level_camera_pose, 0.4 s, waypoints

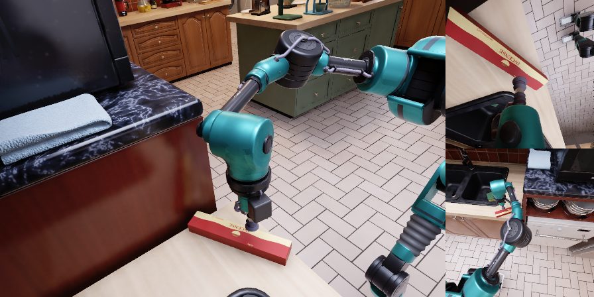R 14 396 335, 1 100 0, 90 -1 44, 40. Camera 1331, -5 56 83, 100 10 0
R503599334501600500590499544040

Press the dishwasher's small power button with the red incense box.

R503600334500600500591500542040
